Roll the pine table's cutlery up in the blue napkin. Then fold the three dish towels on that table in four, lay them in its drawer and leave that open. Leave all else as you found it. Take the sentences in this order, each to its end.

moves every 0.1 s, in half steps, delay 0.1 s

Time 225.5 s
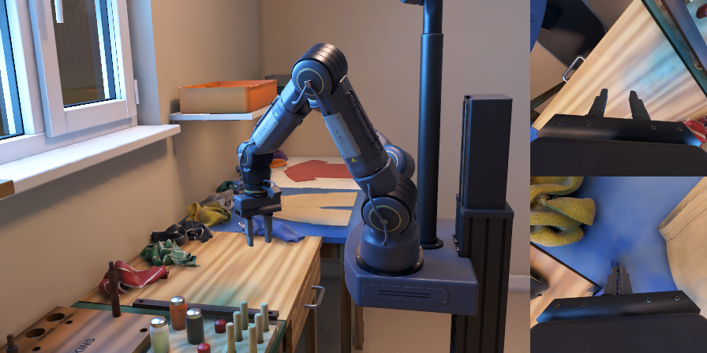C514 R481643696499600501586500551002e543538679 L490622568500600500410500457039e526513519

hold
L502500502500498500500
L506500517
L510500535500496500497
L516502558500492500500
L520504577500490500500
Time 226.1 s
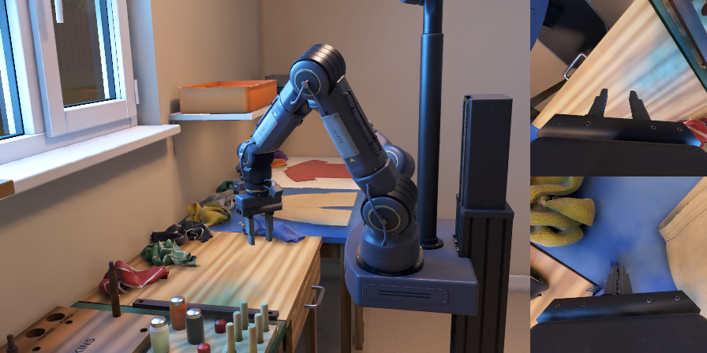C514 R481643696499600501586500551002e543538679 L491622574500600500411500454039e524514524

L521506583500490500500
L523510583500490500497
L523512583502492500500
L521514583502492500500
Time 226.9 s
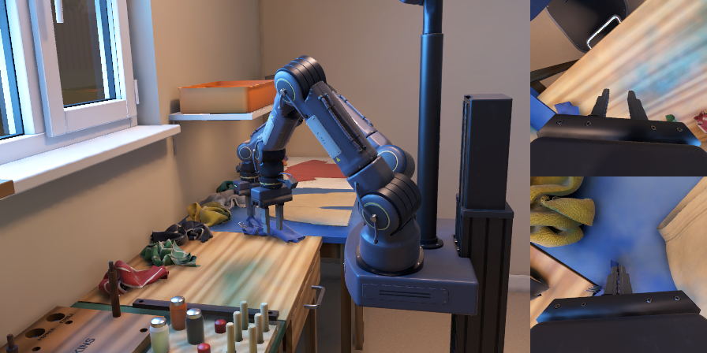C514 R481643696499600501586500551002e543538679 L501628613500600499419500442033e518521554

L519518581502494500500
L518520578502492500500
L517522580502492500500
L518526578500494500500
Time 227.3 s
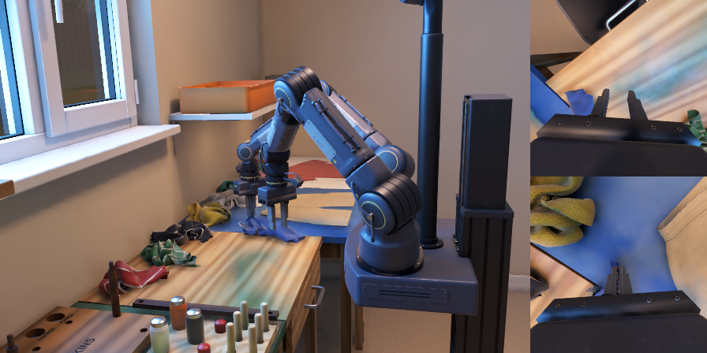C514 R481643696499600501586500551002e543538679 L505633628500600500421500438033e518528569

L516534572500496500500
L515540568502496502500
L511540547
L509536525502500500500
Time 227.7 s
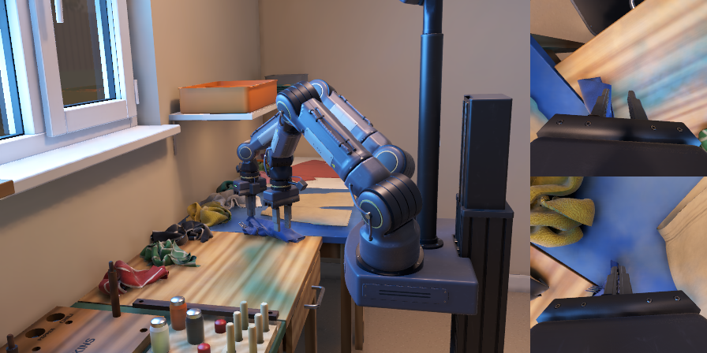C514 R481643696499600501586500551002e543538679 L508640644500600500424500436033e520537582

L505522509
L502506502
hold
hold
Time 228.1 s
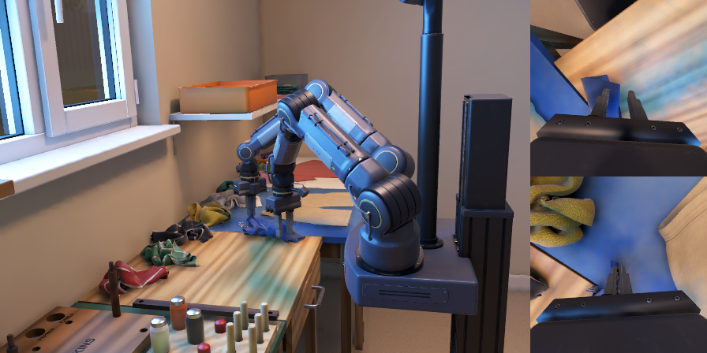C514 R481643696499600501586500551002e543538679 L508645647500600500423500436033e519540584

hold
hold
L500496496
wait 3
L500502498
L500508498
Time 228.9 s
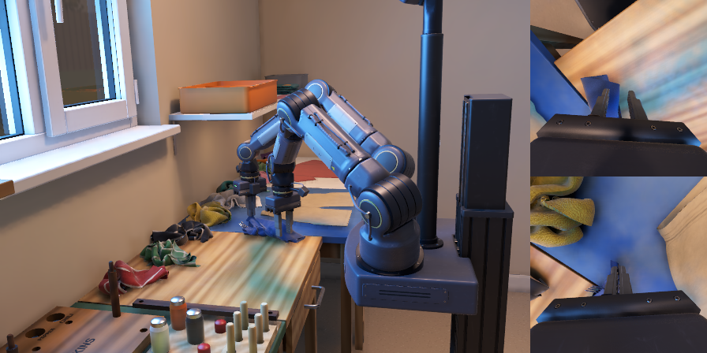C514 R481643696499600501586500551002e543538679 L508644646500600500423500436033e519539584

L500514498
L500518498
L498518498
L498518496
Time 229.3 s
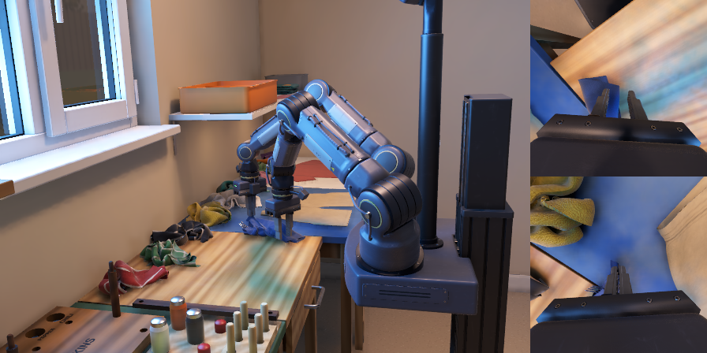C514 R481643696499600501586500551002e543538679 L508648646500600500423500436033e519542585

L500516496
L500510498
L500504498
hold
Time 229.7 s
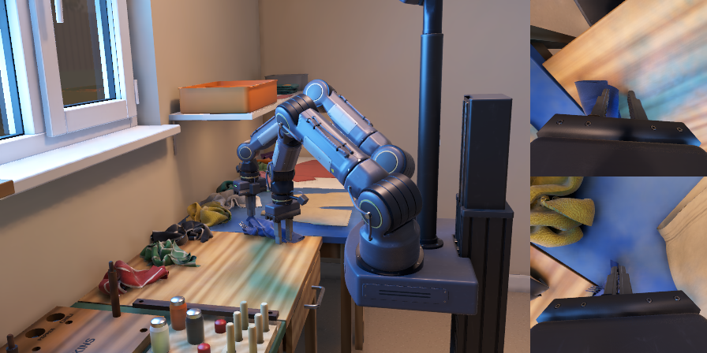C514 R481643696499600501586500551002e543538679 L508651646500600500423500436033e518543586

hold
hold
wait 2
L502500498500502500492
hold
